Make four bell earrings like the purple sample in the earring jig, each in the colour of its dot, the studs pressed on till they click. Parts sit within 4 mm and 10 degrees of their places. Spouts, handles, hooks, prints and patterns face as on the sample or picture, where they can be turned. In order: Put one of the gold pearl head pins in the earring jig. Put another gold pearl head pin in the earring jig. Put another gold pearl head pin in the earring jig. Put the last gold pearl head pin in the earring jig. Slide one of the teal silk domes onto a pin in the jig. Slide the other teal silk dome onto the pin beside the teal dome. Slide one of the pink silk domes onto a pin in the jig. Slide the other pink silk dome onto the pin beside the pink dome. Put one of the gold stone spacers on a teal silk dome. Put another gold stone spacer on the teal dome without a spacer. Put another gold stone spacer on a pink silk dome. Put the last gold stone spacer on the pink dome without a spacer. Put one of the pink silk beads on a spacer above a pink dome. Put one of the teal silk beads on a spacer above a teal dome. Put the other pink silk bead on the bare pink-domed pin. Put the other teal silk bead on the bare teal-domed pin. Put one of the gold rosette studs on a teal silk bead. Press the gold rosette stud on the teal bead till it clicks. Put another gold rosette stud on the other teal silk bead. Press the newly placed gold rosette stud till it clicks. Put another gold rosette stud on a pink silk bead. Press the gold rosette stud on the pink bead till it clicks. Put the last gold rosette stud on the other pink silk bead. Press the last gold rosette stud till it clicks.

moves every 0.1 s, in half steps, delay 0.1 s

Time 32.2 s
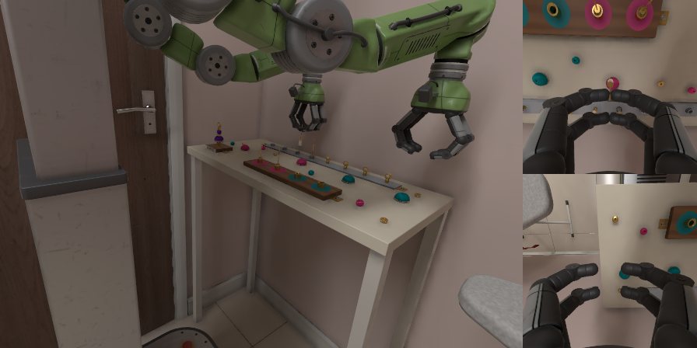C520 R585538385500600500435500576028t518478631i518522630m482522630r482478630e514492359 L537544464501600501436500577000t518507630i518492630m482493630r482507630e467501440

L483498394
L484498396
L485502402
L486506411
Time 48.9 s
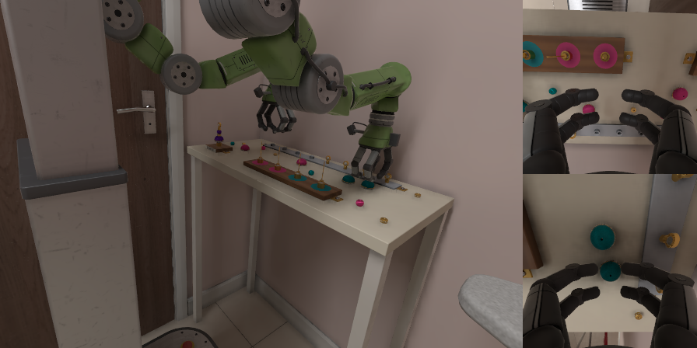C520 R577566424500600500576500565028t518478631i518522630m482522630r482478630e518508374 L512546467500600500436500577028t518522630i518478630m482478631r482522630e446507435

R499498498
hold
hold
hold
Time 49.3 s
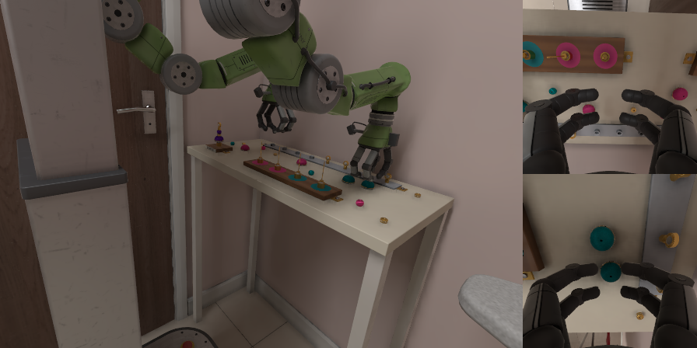C520 R577566424500600500577500564028t518478631i518522630m482522630r482478630e518507374 L512546467500600500436500577028t518522630i518478630m482478631r482522630e446507435

R501510497
R502522496
R501526495
R500526496t500502500i500497500m500497500r500503500
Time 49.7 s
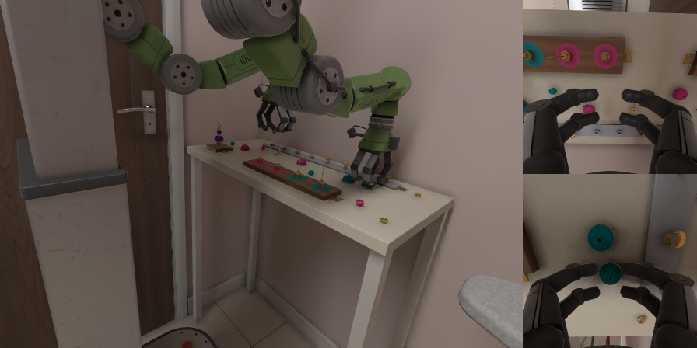C520 R577569424500600500577500564028t518478631i518522630m482522630r482478630e518508374 L512546467500600500436500577028t518522630i518478630m482478631r482522630e446507435

R499520498t500504500i500495500m500495500r500505500
R497512499t500504500
Rt500504500i500495500m500495500r500505500
R497500499t500503500i500495500m500495500r500505500
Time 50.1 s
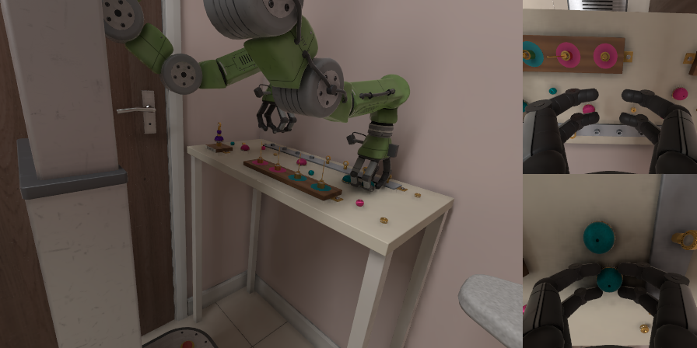C520 R578573424500600500577500564020t518482631i518518630m482518630r482482630e519509374 L512546467500600500436500577028t518522630i518478630m482478631r482522630e446507435

Rt500503500i500495500m500495500r500505500
Rt500503500i500501500m500495500r500499500
Rt500499499i500499499m500499499r500501499
Rt500501498i500495498m500497498r500505498
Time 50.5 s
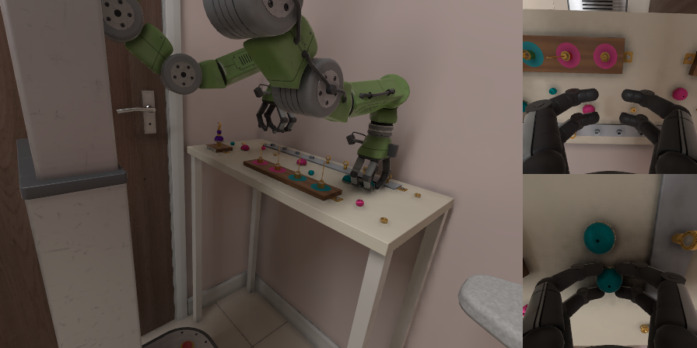C520 R577573424500600500577500564016t518484631i518516631m482514631r482484631e518509374 L512546467500600500436500577028t518522630i518478630m482478631r482522630e446507435

Rt500502498i500493497m500496497r500507497
Rt500503499m500495498
hold
hold
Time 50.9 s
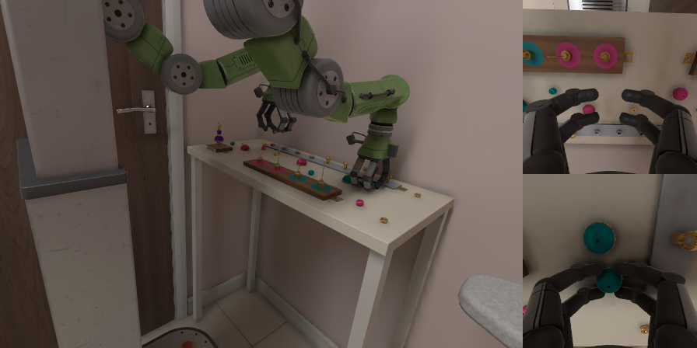C520 R577573424500600500577500564015t519484630i518515630m482513630r482486630e518509374 L512546467500600500436500577028t518522630i518478630m482478631r482522630e446507435

R496492498
R494482497500498500500
R488470495500490500500
R476462491500482500500
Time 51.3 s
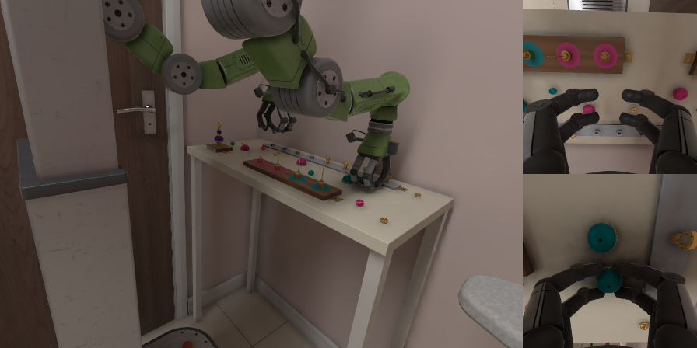C520 R577571423500600500576500565015t519484630i518515630m482513630r482485630e518509374 L512546467500600500436500577028t518522630i518478630m482478631r482522630e446507435

R464460486500476500500
R455462482500470500500
R452464481500464500500
R450466481500462500500e465488476 Le503502501
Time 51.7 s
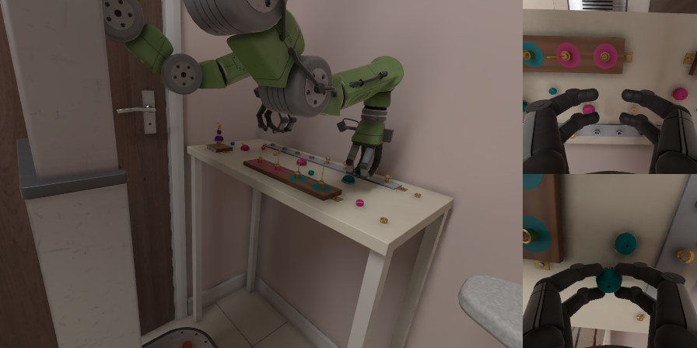C520 R569562420500600501561499579015t519484630i518515630m482513630r482485630e512509370 L512546467500600500436500577028t518522630i518478630m482478631r482522630e446507435

R447466480498462501500
R447466480498462501500
R450468481498464501500
R450468481498464501500
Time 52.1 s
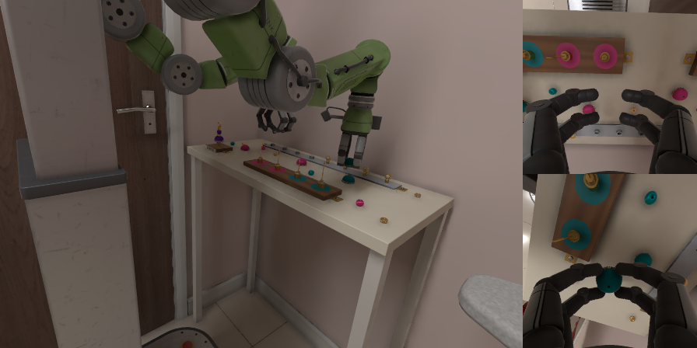C520 R558555416501600500537499593015t519484630i518515630m482513630r482485630e504507364 L512546467500600500436500577028t518522630i518478630m482478631r482522630e446508435

R449468479499462503500
R447468480501462502500
R450472481500466500500
R455480482498468501500
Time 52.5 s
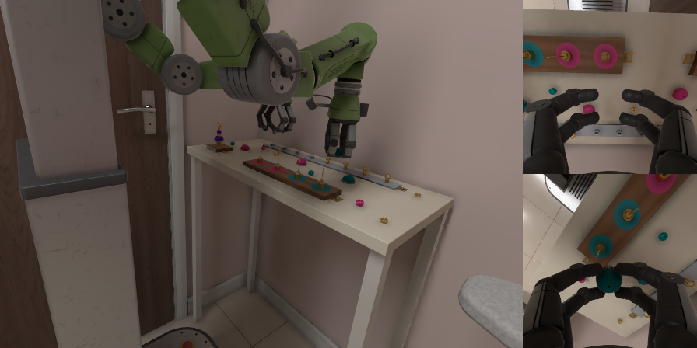C520 R547548412500600501510499600015t519484630i518515630m482513630r482485630e497504357 L512546467500600500436500577028t518522630i518478630m482478631r482522630e446508435

R465492488498476501500
R477504492498484501500
R487512494498490501500
R496512498
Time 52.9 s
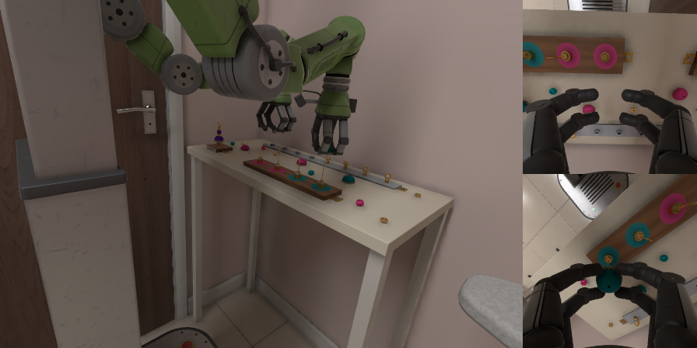C520 R541547410500600500494500600015t519484630i518515630m482513630r482485630e493503353 L512546467500600500436500577028t518522630i518478630m482478631r482522630e446508435

R497508499
hold
hold
hold
R499504498
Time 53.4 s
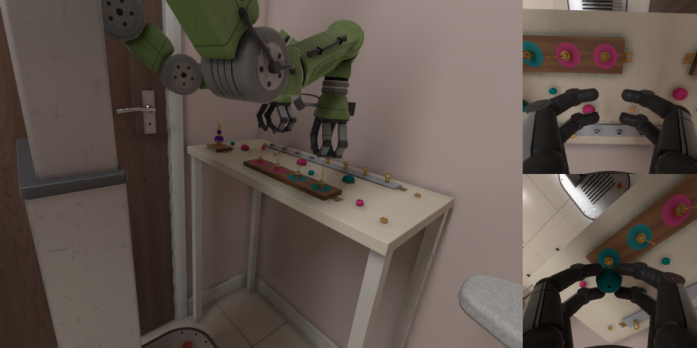C520 R541549410500600500493500600015t519484630i518515630m482513630r482485630e492503352 L512546467500600500436500577028t518522630i518478630m482478631r482522630e446508435

R499512498
R499514498
R499512498502500499500
R498512497
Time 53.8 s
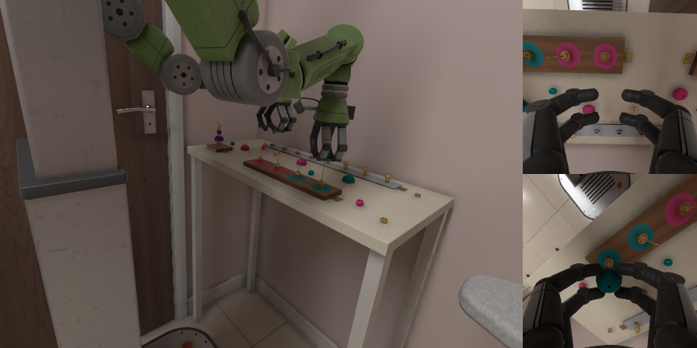C520 R541551410500600500493500600015t519484630i518515630m482513630r482485630e492504352 L512546467500600500436500577028t518522630i518478630m482478631r482522630e446508435

R498516497
R499524498
R497532499
R498534501
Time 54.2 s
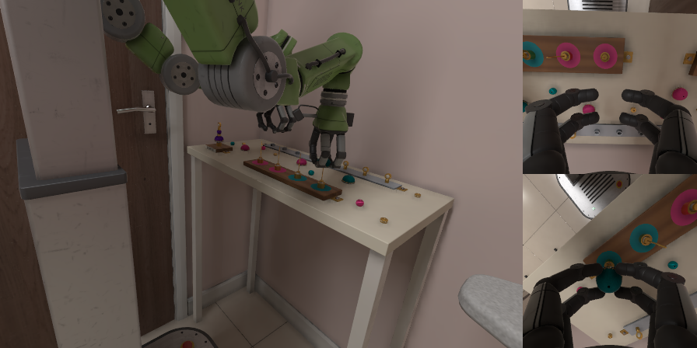C520 R541556410500600500493500600015t519484630i518515630m482513630r482485630e492506352 L512546467500600500436500577028t518522630i518478630m482478631r482522630e446508435

R498534501
R499528498
R499520498
R499512498
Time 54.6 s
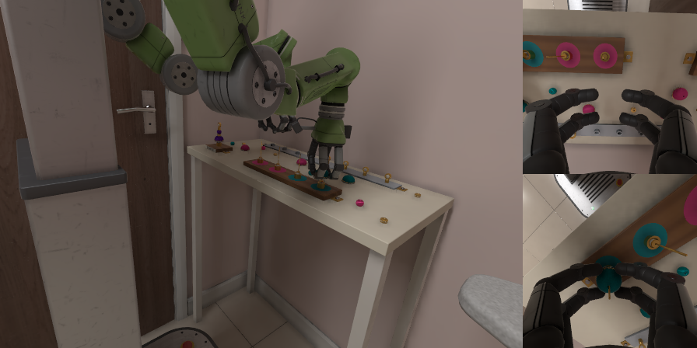C520 R541563410500600500493500600015t519484630i518515630m482513630r482485630e491509351 L512546467500600500436500577028t518522630i518478630m482478631r482522630e446508435

R497508499
hold
hold
hold
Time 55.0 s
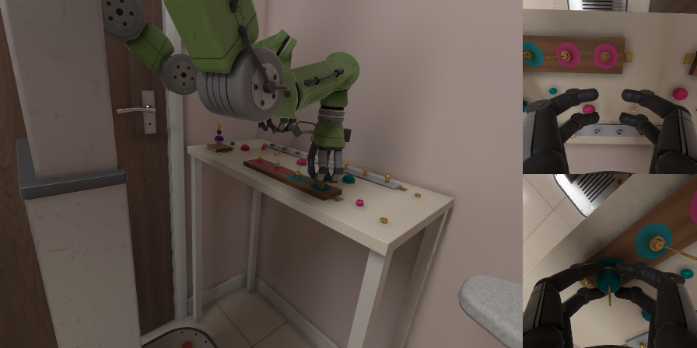C520 R541564410500600500493500600015t519484630i518515630m482513630r482485630e491510351 L512546467500600500436500577028t518522630i518478630m482478631r482522630e446508435

hold
R497500499t500501499i500497499m500498499r500503499
Rt500501500i500499500m500499500r500501500
Rt500499500i500501500m500501500r500499500
Rt500498500i500502500m500502500r500498500
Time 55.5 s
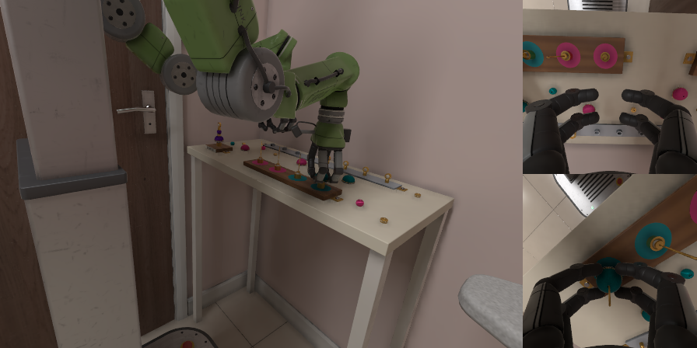C520 R541565410500600500493500600015t519484630i518515631m482513630r482485631e491510351 L512546467500600500436500577028t518522630i518478630m482478631r482522630e446508435

Rt500497500i500503500m500503500r500497500
R499496498t500497500i500503500m500504500r500497500
R499488498t500496500i500505500m500507500r500494500
R499478498
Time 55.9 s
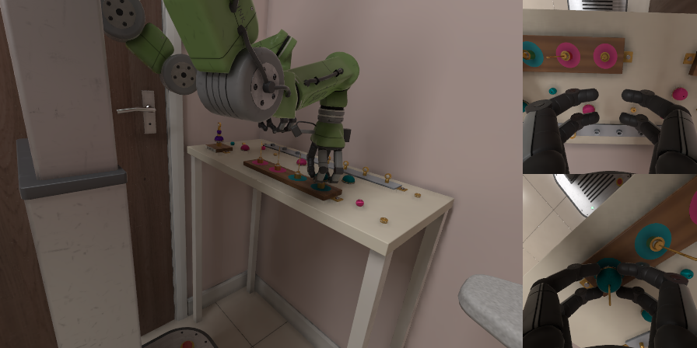C520 R541564410500600500493500600022t519480630i518518631m482517630r482482631e491510351 L512546467500600500436500577028t518522630i518478630m482478631r482522630e446508435

R497462499r500497500
R500448500i500502500
R505444504500496500500
R509450508498492501500
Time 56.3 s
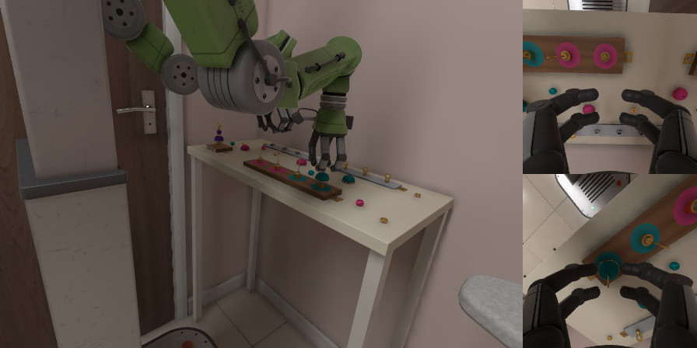C520 R541555410500600501493499600028t519478630i518522631m482521630r482478631e492507351 L512546467500600500436500577028t518522630i518478630m482478631r482522630e446508435

R520472518498486501500
R530494529500478500500
R539516535500472500500
R542530540500468500500
